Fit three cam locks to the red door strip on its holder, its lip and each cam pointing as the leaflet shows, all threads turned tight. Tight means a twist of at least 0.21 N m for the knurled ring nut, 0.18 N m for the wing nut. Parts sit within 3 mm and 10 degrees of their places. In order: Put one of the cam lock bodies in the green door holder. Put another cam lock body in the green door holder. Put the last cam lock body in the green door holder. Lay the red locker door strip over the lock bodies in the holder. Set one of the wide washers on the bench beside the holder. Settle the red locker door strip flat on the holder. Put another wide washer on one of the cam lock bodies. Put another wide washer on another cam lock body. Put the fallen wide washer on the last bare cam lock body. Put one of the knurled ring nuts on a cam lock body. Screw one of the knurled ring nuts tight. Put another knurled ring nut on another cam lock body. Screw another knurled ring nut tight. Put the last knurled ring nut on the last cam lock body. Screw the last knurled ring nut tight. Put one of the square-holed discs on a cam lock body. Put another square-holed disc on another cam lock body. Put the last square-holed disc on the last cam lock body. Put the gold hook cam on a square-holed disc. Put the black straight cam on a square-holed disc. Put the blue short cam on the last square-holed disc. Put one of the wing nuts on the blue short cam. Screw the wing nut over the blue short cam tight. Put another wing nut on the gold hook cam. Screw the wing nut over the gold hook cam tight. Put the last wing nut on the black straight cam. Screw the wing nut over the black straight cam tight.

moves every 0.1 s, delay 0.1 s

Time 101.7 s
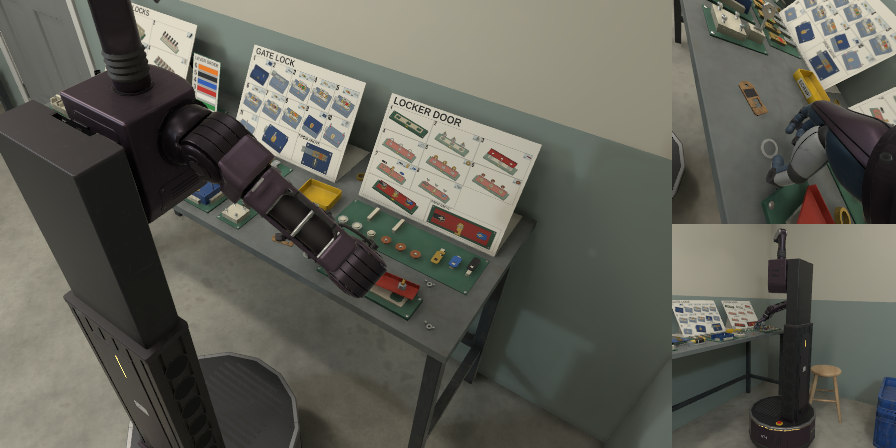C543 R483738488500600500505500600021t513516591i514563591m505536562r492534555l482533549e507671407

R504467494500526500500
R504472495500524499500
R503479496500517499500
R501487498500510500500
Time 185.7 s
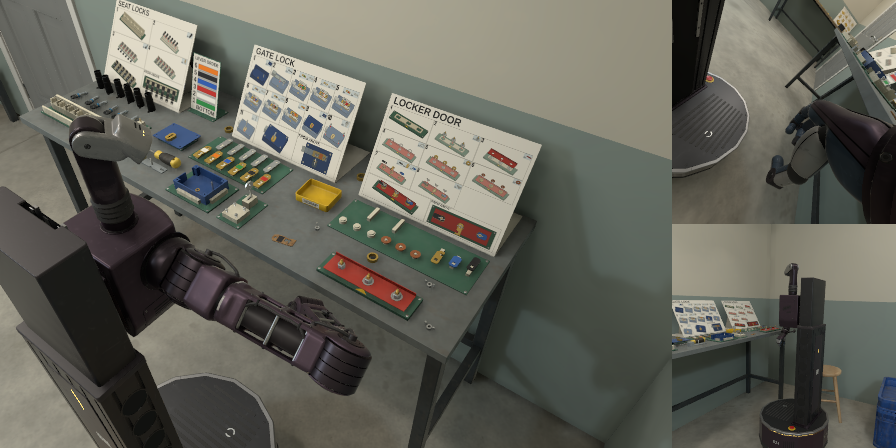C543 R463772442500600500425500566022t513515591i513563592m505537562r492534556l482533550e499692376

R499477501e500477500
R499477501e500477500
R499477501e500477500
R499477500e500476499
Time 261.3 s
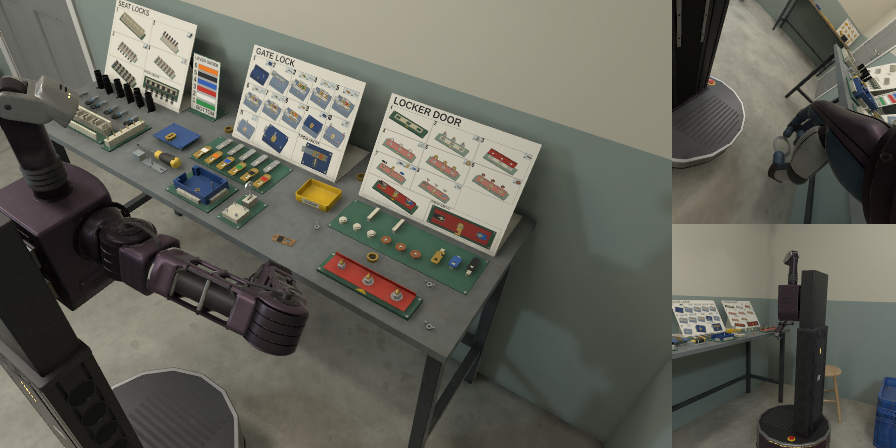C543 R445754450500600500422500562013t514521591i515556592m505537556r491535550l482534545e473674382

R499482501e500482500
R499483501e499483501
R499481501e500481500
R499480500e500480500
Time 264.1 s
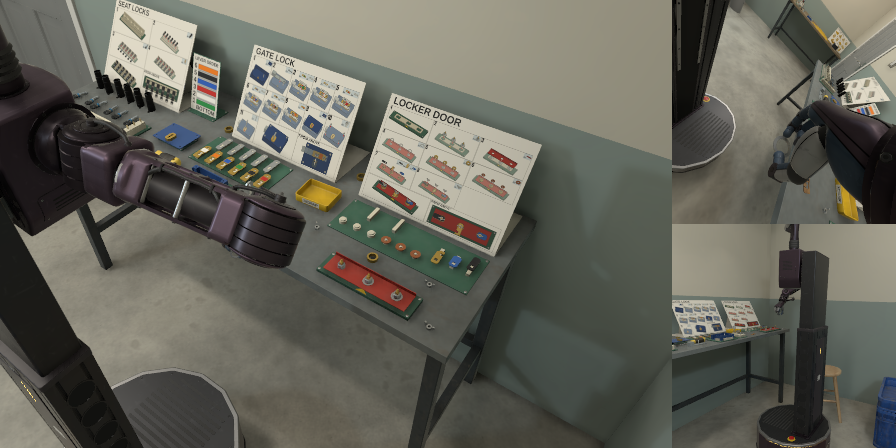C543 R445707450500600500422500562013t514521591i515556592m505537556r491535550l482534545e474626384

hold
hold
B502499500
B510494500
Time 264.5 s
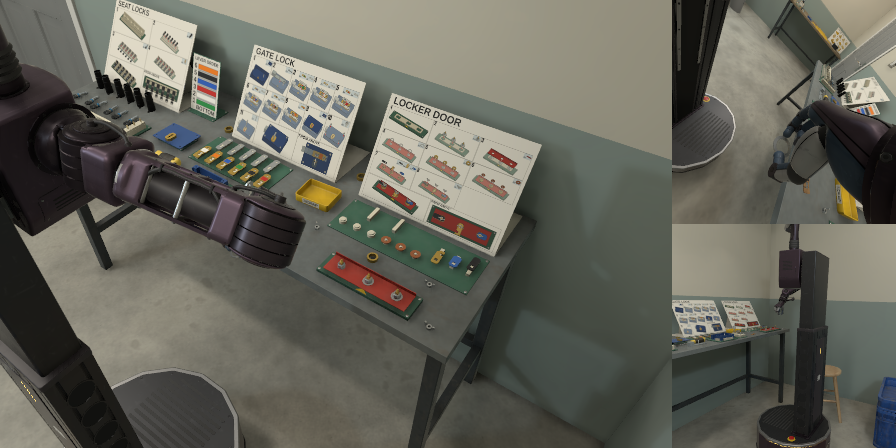C543 R445707450500600500422500562013t514521591i515556592m505537556r491535550l482534545e474626384

B522487500
R503501502 B533480500
B542474500
B549470500
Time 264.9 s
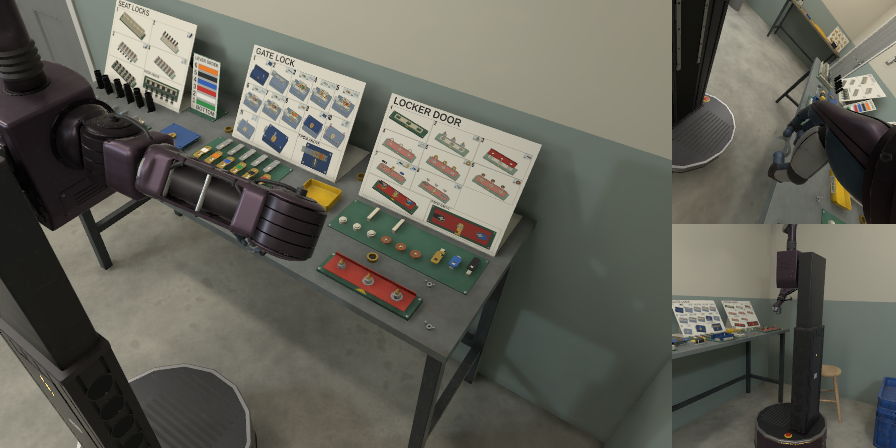C543 R459707455500600500422500562013t514521591i515556592m505537556r491535550l482534545e488626389

B552468500
B553468500
B549470500
B544473500
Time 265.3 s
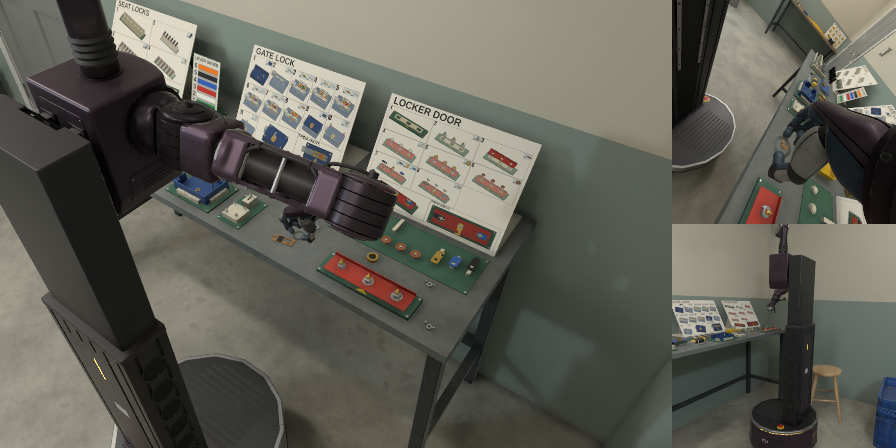C543 R484707465500600500422500562013t514521591i515556592m505537556r491535550l482534545e512626399

B536478500
B526484500
B514491500
hold
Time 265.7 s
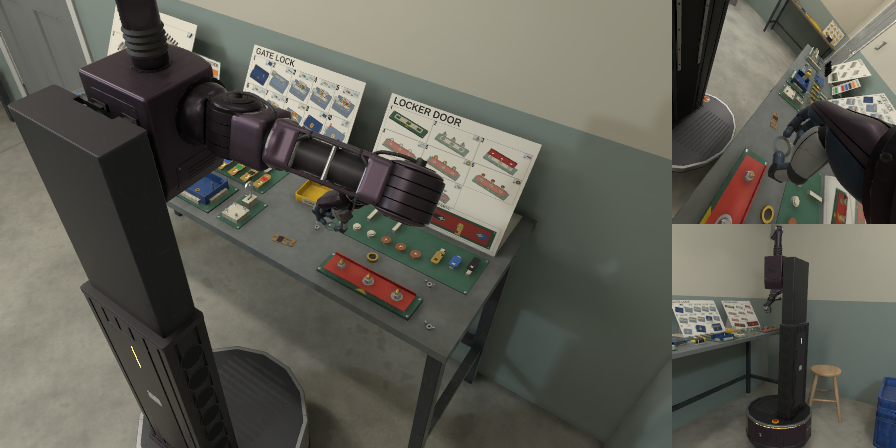C543 R497707471500600500422500562013t514521591i515556592m505537556r491535550l482534545e525626404

hold
hold
hold
hold
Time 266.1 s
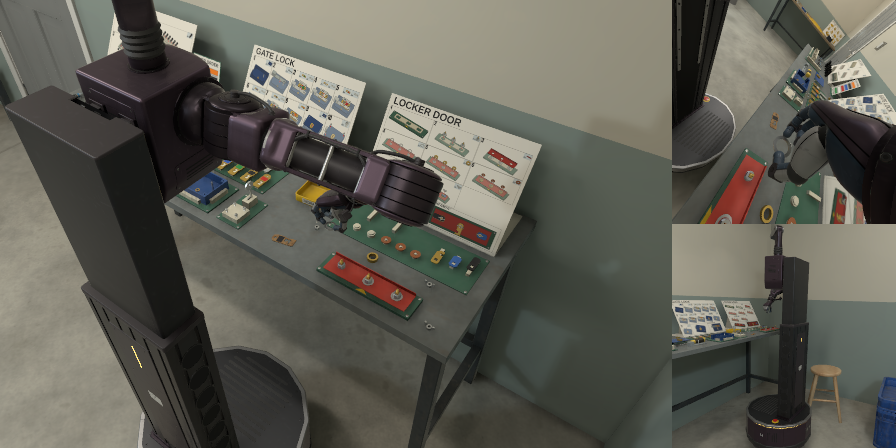C543 R496706470500600500422500562013t514521591i515556592m505537556r491535550l482534545e525626404

hold
hold
hold
hold
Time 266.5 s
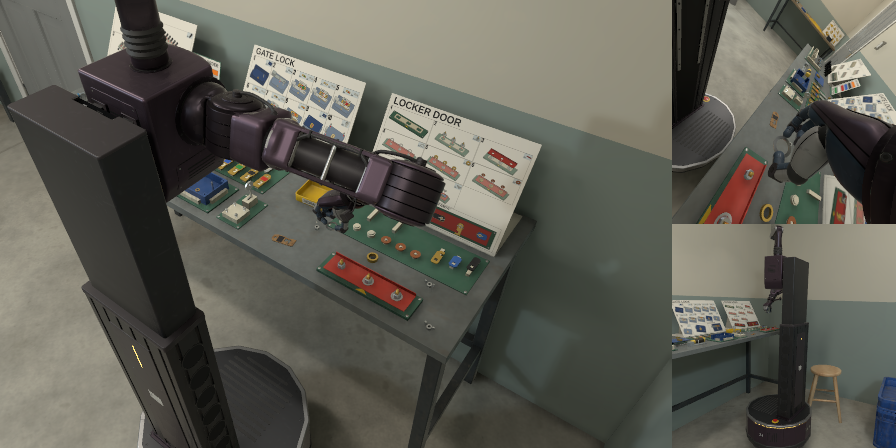C543 R496707470500600500422500562013t514521591i515556592m505537556r491535550l482534545e525626404

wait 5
R498499501
hold
hold
R499500501
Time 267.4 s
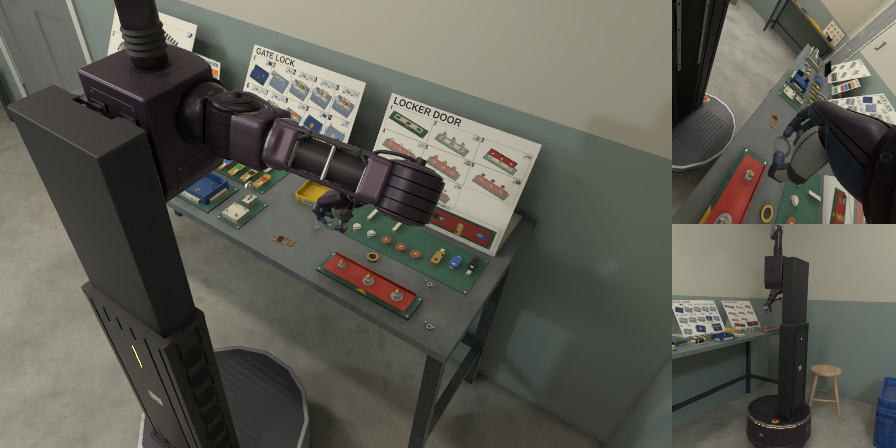C543 R496706470500600500422500562013t514521591i515556592m505537556r491535550l482534545e525626404

hold
R500502501
R501506502
R502515503
R504524504500499500500
R507534506
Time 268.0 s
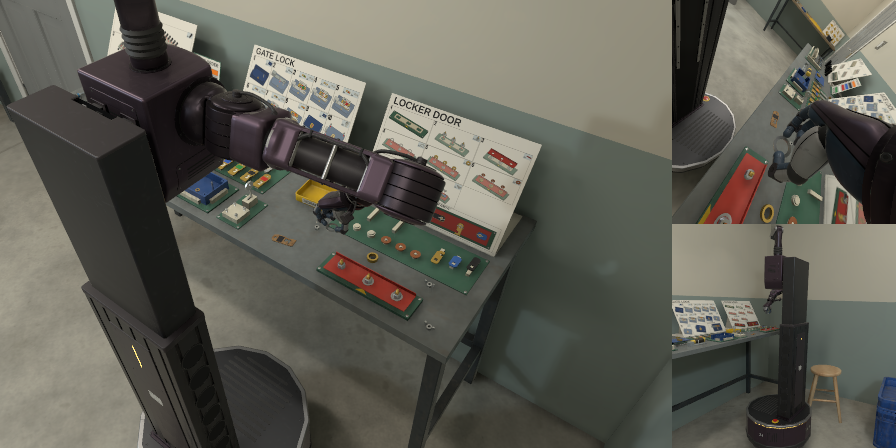C543 R497711471500600500422500562013t514521591i515556592m505537556r491535550l482534545e527628408

R510544508500499500500
R510548508500498499500
R508546507
R505539505
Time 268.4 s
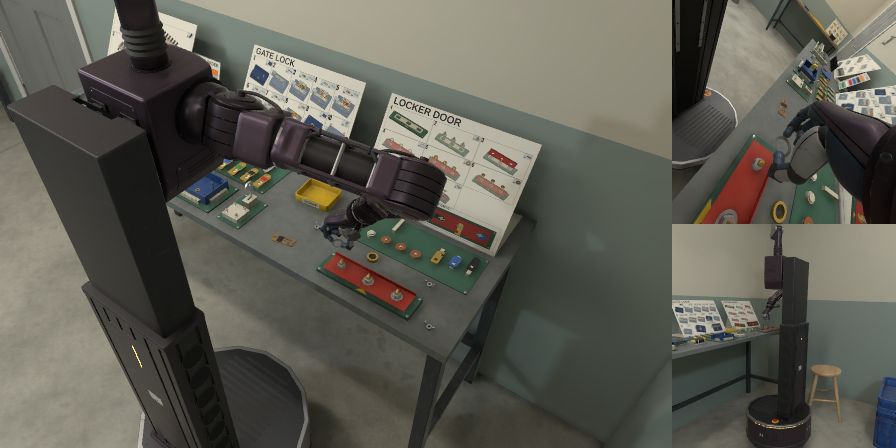C543 R501728474500600500420500560013t514521591i515556592m505537556r491535550l482534545e529637419

R503531503
R501523501500499500500
R500514500
R499507500e500504505
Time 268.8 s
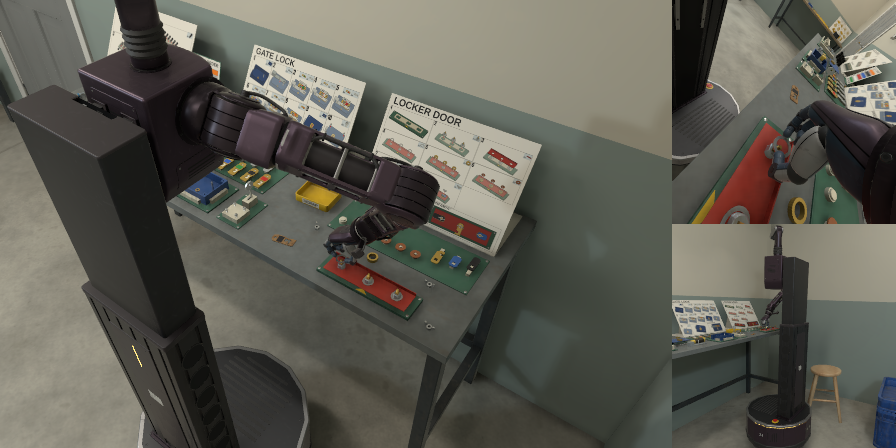C543 R502740475499600500420500559013t514521591i515556592m505537556r491535550l482534545e528645423

R499503501
hold
hold
hold
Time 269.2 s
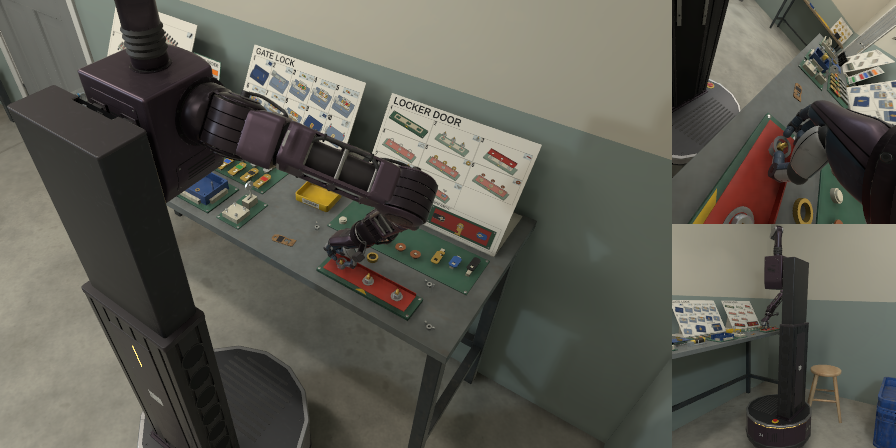C543 R502741475500600500420500559013t514521591i515556592m505537556r491535550l482534545e528645424

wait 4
R499500500
R499501499
R499502499
R499503500
R499504501
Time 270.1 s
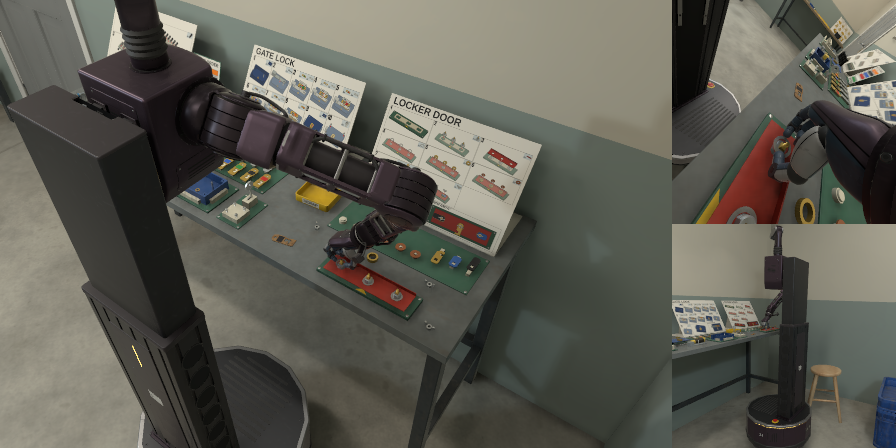C543 R502742474500600500420500559013t514521591i515556592m505537556r491535550l482534545e528645424

R499505501500500499500
R499505500
R499505500
R499504500
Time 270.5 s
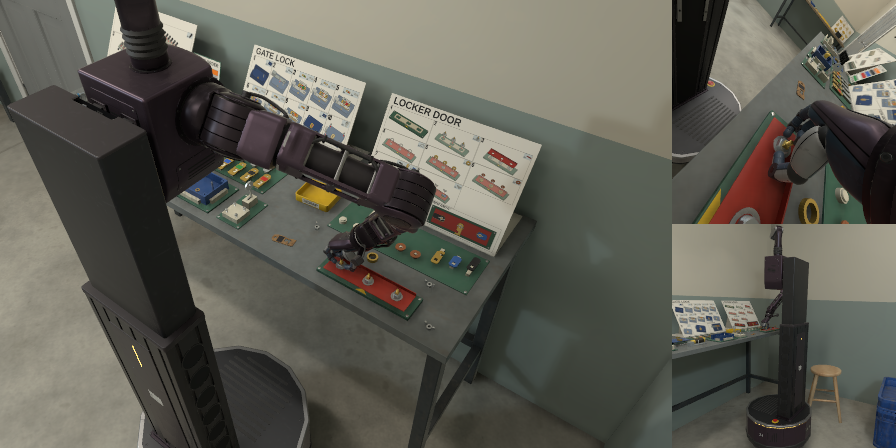C543 R502744474500600500420500559013t514521591i515556592m505537556r491535550l482534545e528647425

R499503500
R499499500
R499499500
hold
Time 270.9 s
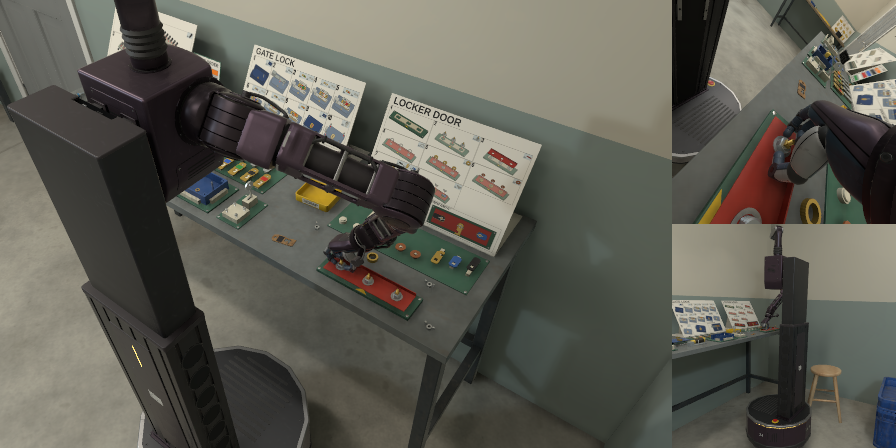C543 R502744474500600500420500559013t514521591i515556592m505537555r491535550l482534545e528647425

hold
hold
hold
Rt499502499i501496498
Rm500500501
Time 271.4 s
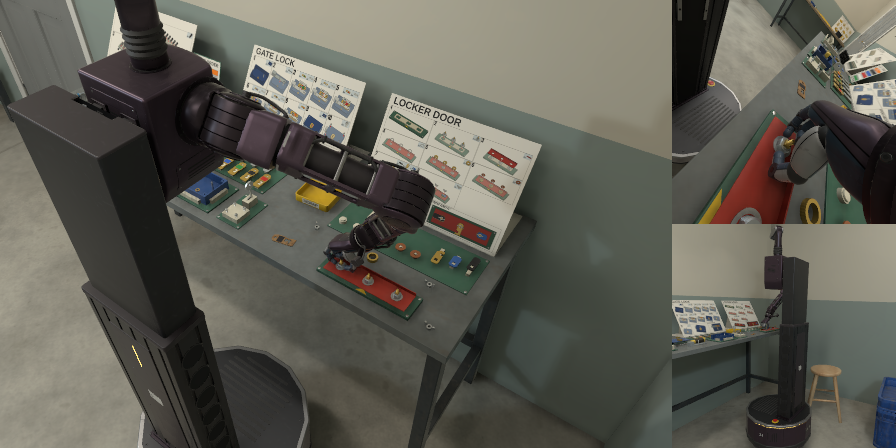C543 R502744474500600500420500559013t514521591i515556592m505537555r491535550l482534545e528647425

R499501500r500500501
R499502500
R499503500
R499500500m500500502
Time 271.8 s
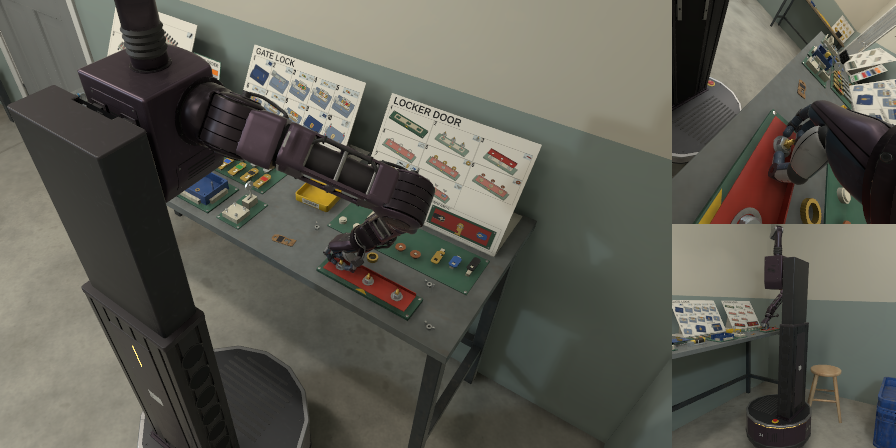C543 R502745474500600500420500559013t514521591i515556592m505537555r491535551l482534545e527647425

R499499500i500495498m500500502
Rm500500501r500500499
hold
Rt500503498
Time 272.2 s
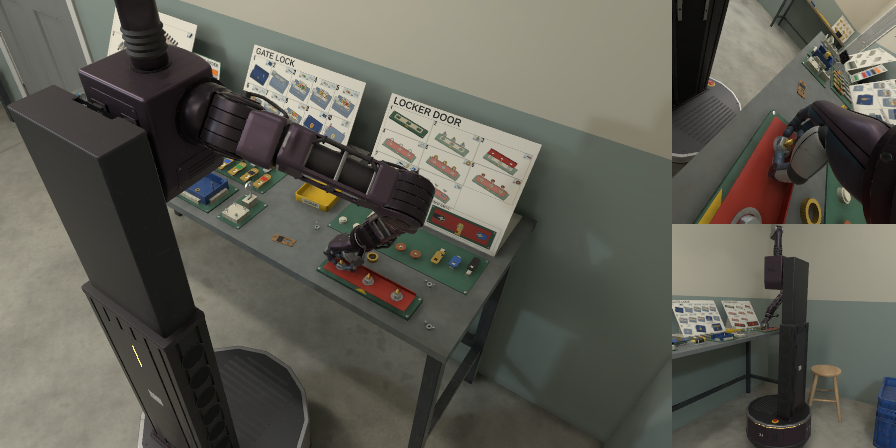C543 R502745474500600500420500559013t513521591i514556592m505537556r492535550l482534545e528647425

hold
Rt500502499i501496499
R499500501501500501500
Rm500500501
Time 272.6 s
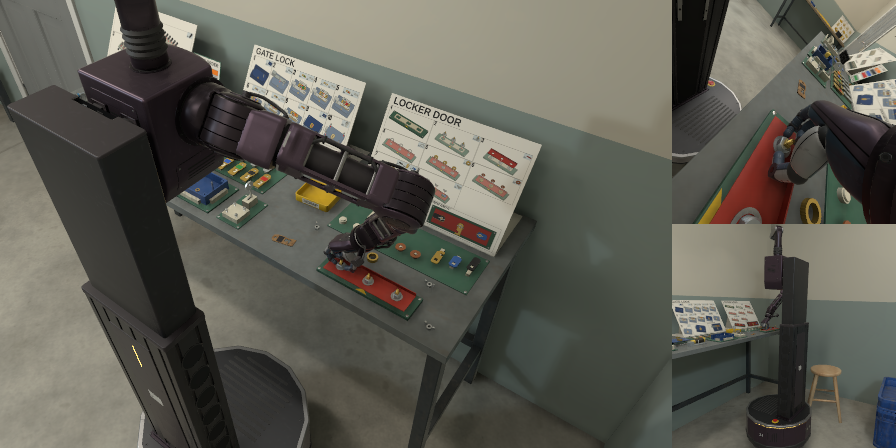C543 R502745474500600500420500559013t514521591i515556592m505537556r492535550l482534545e527647424

R499501500r500500501
R499502500t499502498l500500501
hold
R499499500t499503498
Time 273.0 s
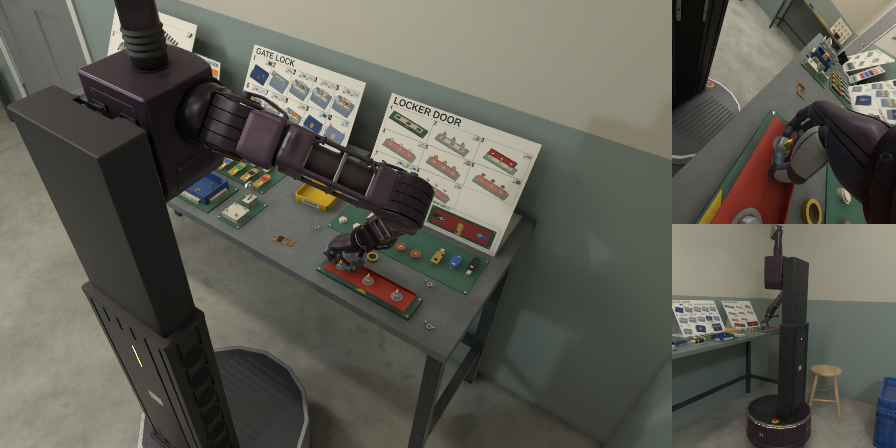C543 R502745475499600501420499559013t514521591i515555592m505537555r492535551l482534546e527648424

hold
Rr500500499l500500499
hold
hold
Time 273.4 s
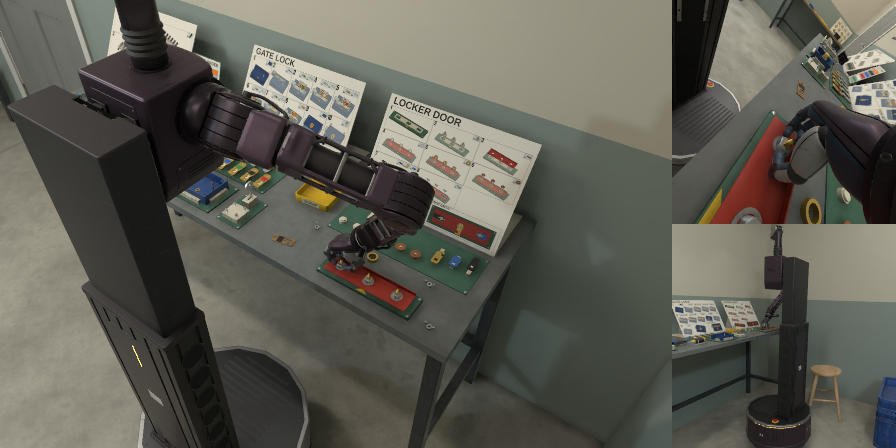C543 R502745474499600501420499559013t514521591i515556592m505537556r492535550l482534545e527648424

hold
Rt499502499
R498499501l500500501
R498497501t500502499r500500501
R499496501
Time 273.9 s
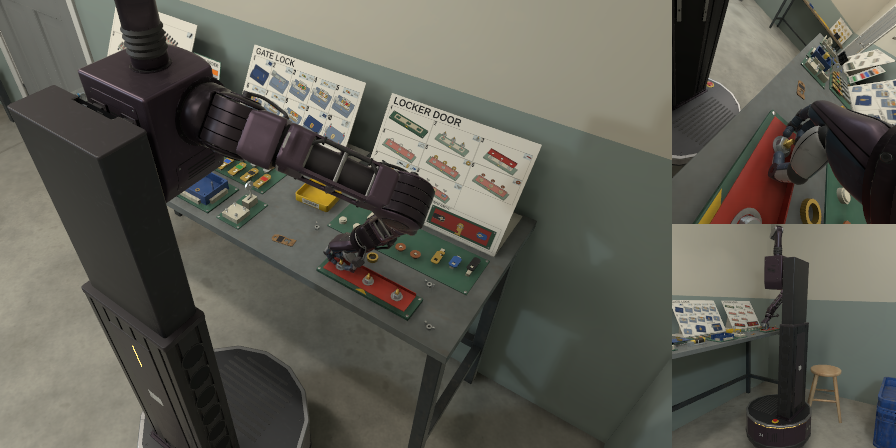C543 R502744475499600501420499559013t514521591i515555592m505537556r492535550l482534546e527647424

R499495501
R499494500
R499494500499499499500
R499496501
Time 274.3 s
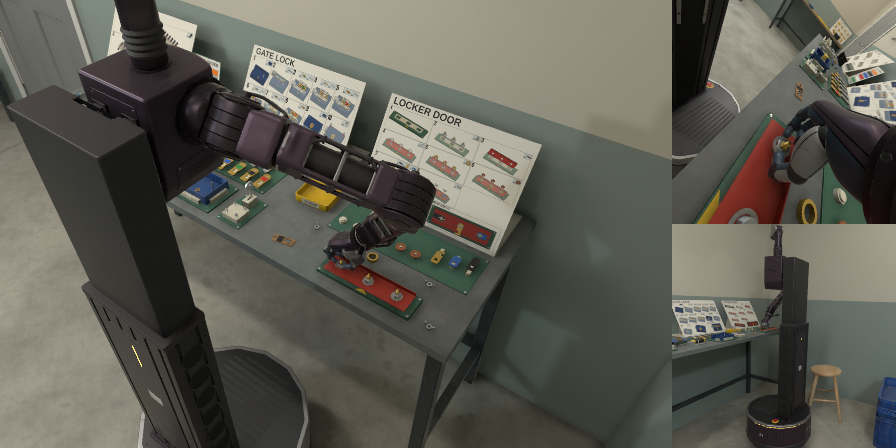C543 R502742474500600500419500559013t514521591i515555592m505537557r492535551l482534546e528646423

R499497501
hold
hold
hold
hold
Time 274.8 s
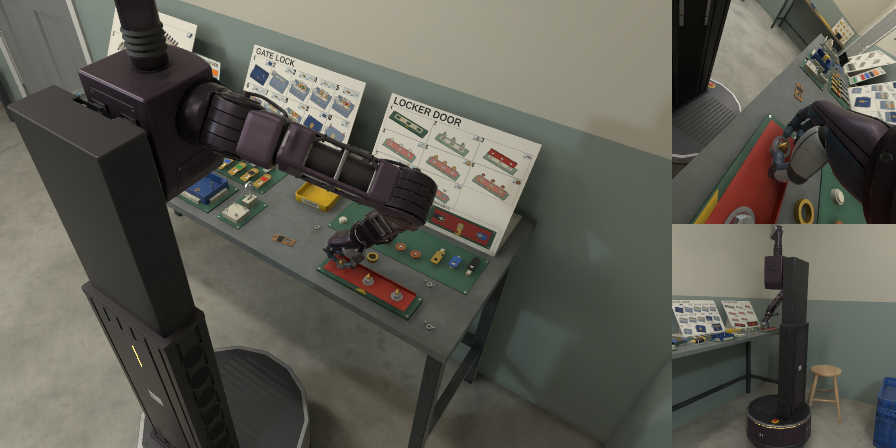C543 R502742474500600500419500559013t514521591i515555592m505537557r492535550l482534545e528645424

Rr500500499
Rl501500499
hold
Ri500496498
Rt499503498
Rt500503498
Rm500500499
hold
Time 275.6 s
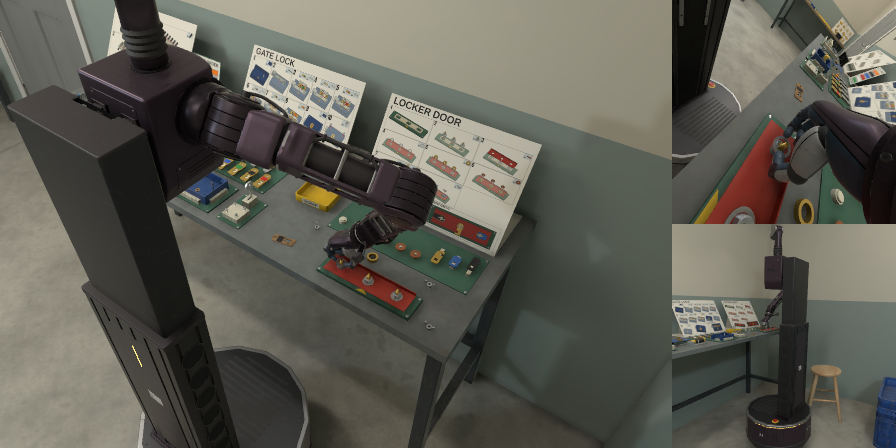C543 R502742474500600500419500559013t514521591i514556592m505537556r492535550l482534545e528645424

hold
hold
R499500501
R499502500
R499504500
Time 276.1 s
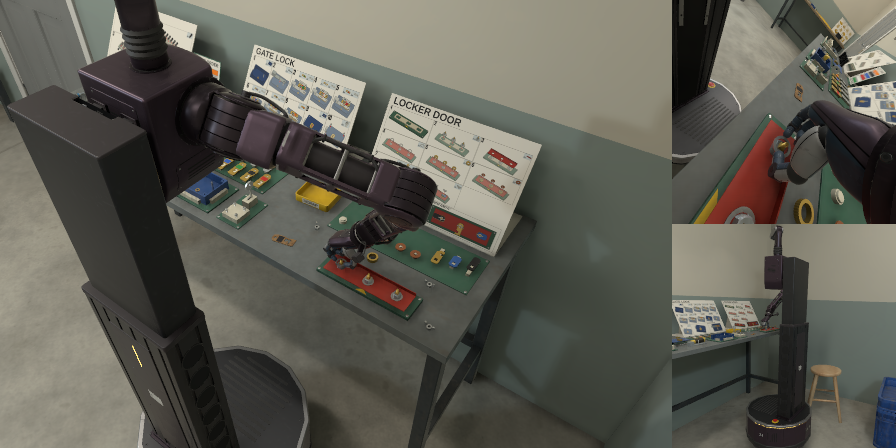C543 R502742475500600500419500559013t514521591i514556592m505537556r492535550l482534545e528645424

R499505500
R499505501
R499505501
R499504501
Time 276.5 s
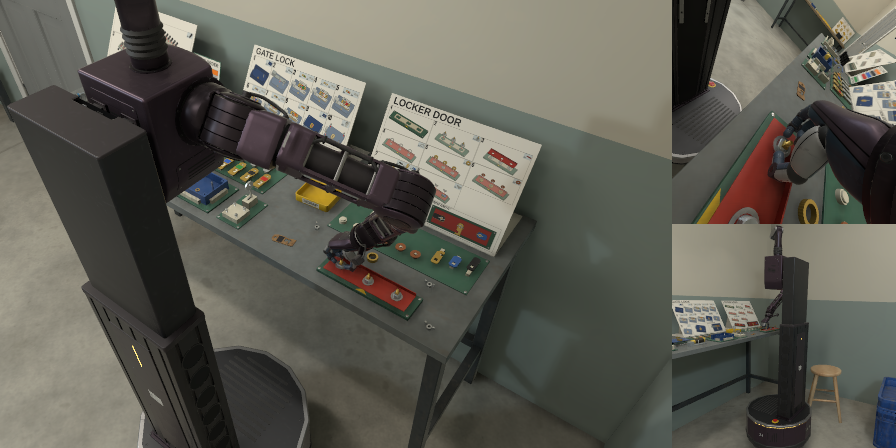C543 R502744474500600500419500559013t514521591i514556592m505537556r492535550l482534545e528647424

R499503500
R499502500
hold
R499499500
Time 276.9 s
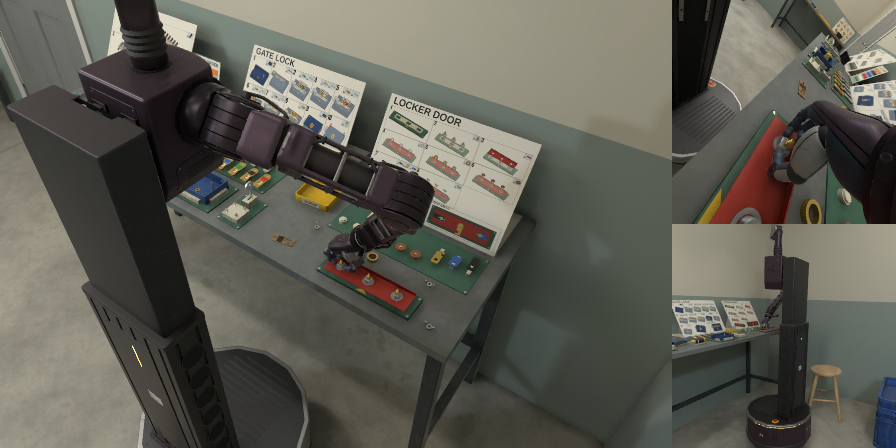C543 R502745475500600500419500559013t514521591i514556592m505537555r492535550l482534545e527648425

hold
hold
hold
hold
hold
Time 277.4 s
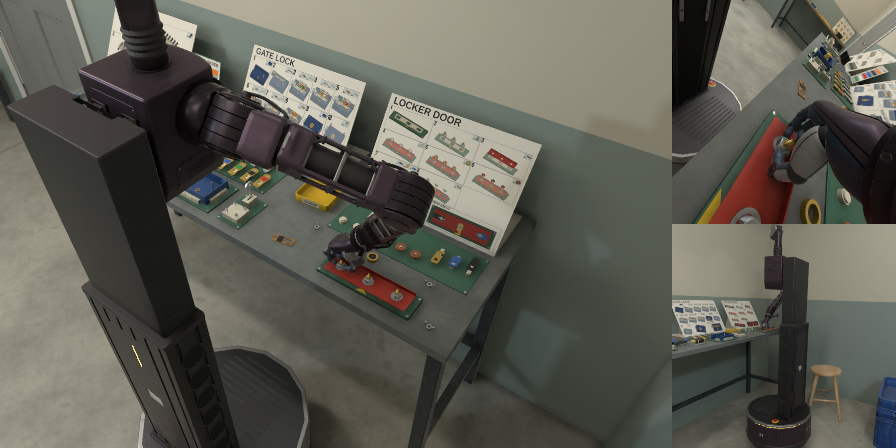C543 R502745474500600500419500559013t514521591i514556592m505537555r492535550l482534545e527648424

hold
R499500500501500500500t498503498i501495498r500501499l500501500
R499501500
hold
R499502500
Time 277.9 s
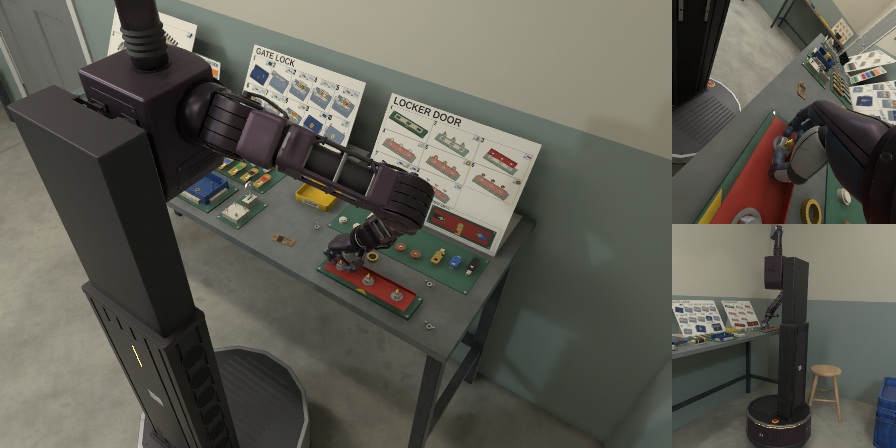C543 R502745474500600501419500559013t514521591i515556592m505537555r492535549l482534545e527648424

R499499500
R499499500
hold
hold
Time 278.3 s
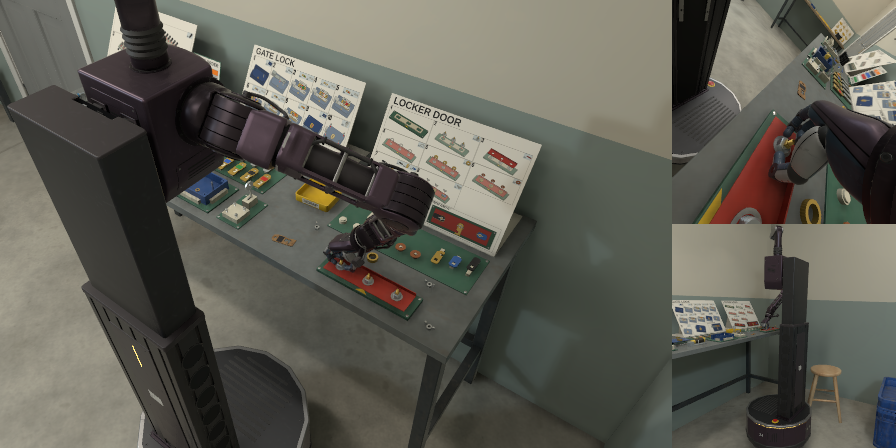C543 R502745474500600501419500559013t513521591i515556592m505537555r492535549l482534545e527648424

hold
hold
Rt500502499i501496498m500500501r500500501
R499501500
R499502500499500500500m500500502r500499501l500499501
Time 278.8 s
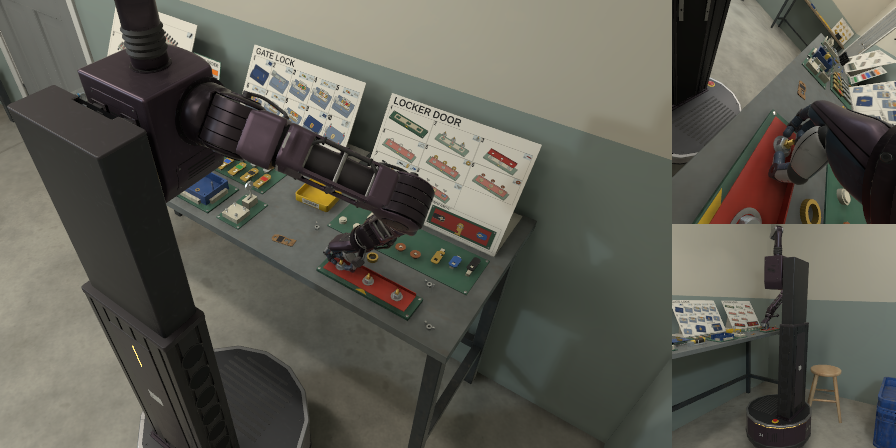C543 R502745474500600501419500559013t513521591i515556592m505537555r492535550l482534545e527648424

hold
R499501500i500495498
R499500500m500500501
Rr500501499l500501499
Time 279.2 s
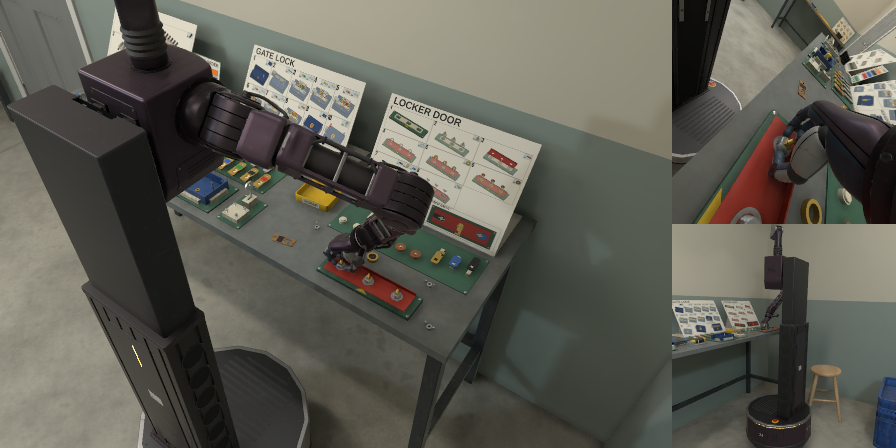C543 R502745474500600500419500559013t514521591i514556592m505537555r492534551l482533546e527648424

Rt500503498
hold
hold
hold
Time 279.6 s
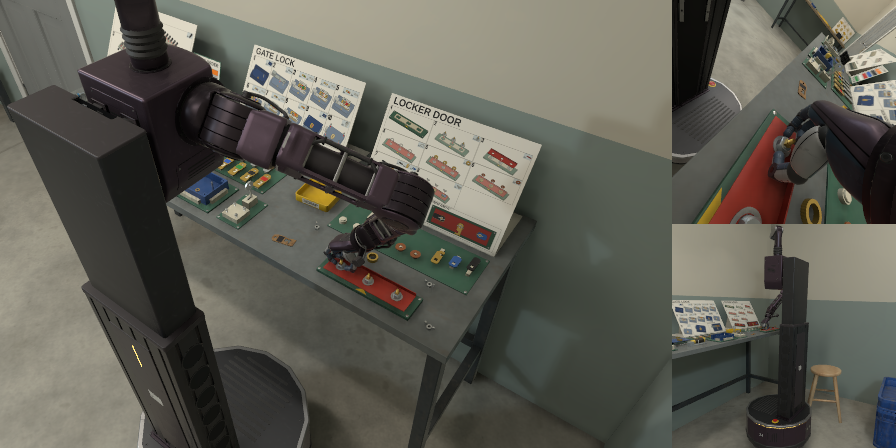C543 R502745474500600500419500559013t514521591i514556592m505537555r492535550l482534545e527648424

Rt500502499i501497499
R499500500501500500500t500501500i500499500
Rt500499500i500501500
Rt499496500i499504500
Rt499494500i499507500
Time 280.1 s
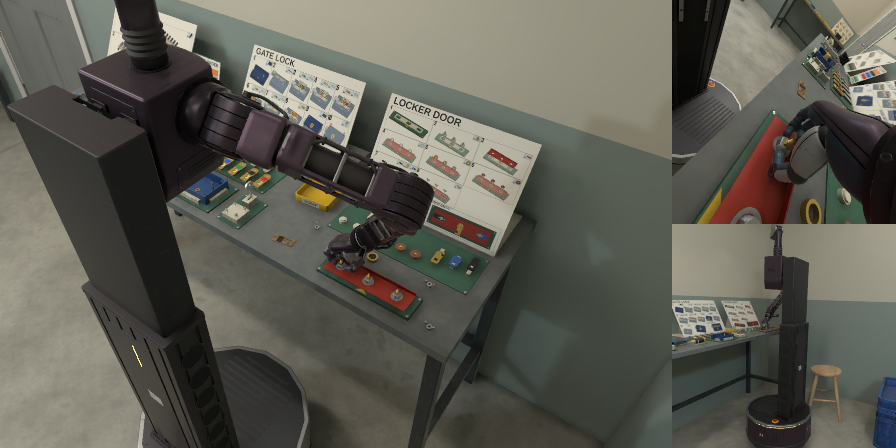C543 R502745474500600500419499559015t514519591i514557592m505537555r492535550l482534545e527648424

Rm500499503r500500502l500499502
Rt500498499m500499505r500500503
hold
Rm500500504l500500501
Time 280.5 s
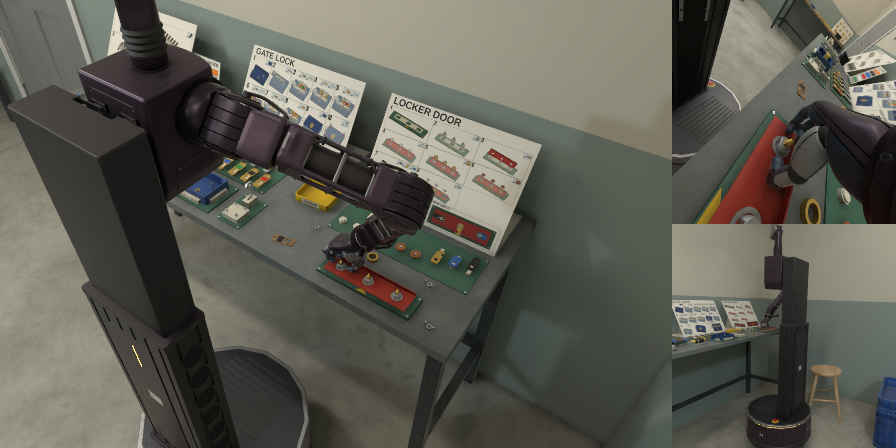C543 R502745474500600500419500559022t513515591i513563592m505536559r492535552l482533547e527648424

R498499500i500501500m500500505r500500502l500500501
R498497500m500501506
R499493500r500498503l501499503
R500488501
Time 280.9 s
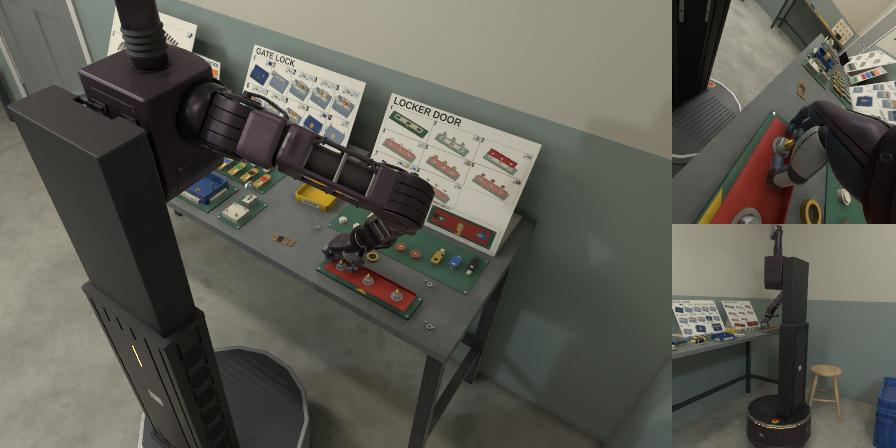C543 R502744474500600500419500559022t513515590i513563592m505537565r492535554l482533548e527647424

R504478503m501500499
R511473507500497500500m500499497
R526477516500492500500
R538488523500487500500
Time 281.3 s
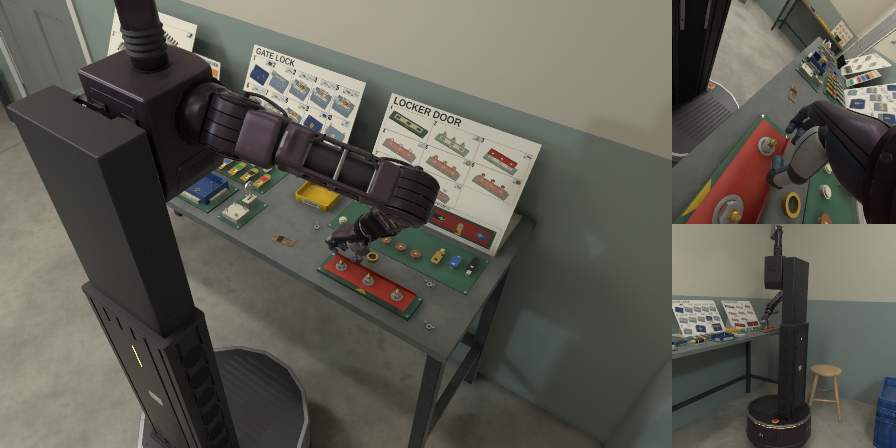C543 R510734478500600501415500553022t513515590i513564592m505536563r492533556l482532550e529642422

R542500525500486500500m500500499e503508532
R536510522500487500500e500514535
R521518514500490499500
R508521506500494499500
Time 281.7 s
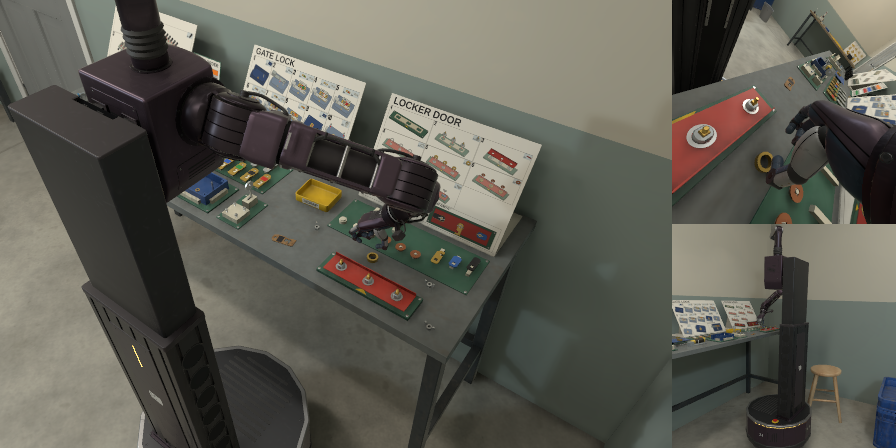C543 R522738485499600501408499539022t513515590i513564592m505537562r492533556l482532550e529647435

R502518501500497499500
R500511500
R499505500
R499502500
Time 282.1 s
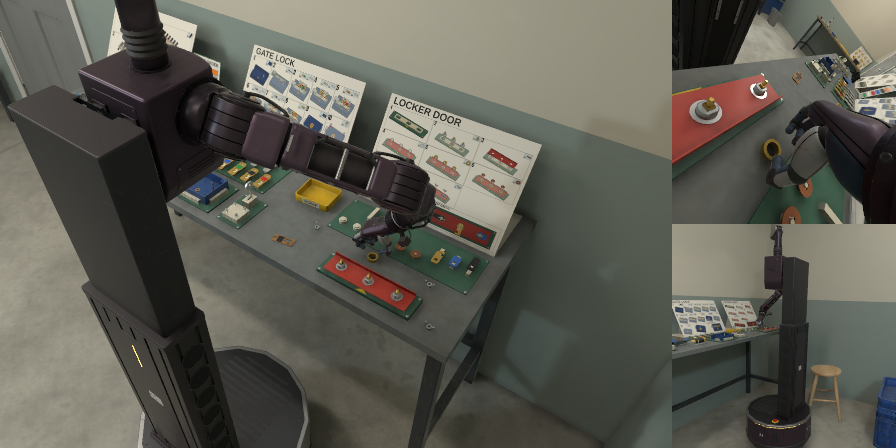C543 R522743485500600501407499537022t513515590i513564592m505537562r492533556l482532550e527651438

hold
R499500500
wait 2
R499503500499500500500
R499506500
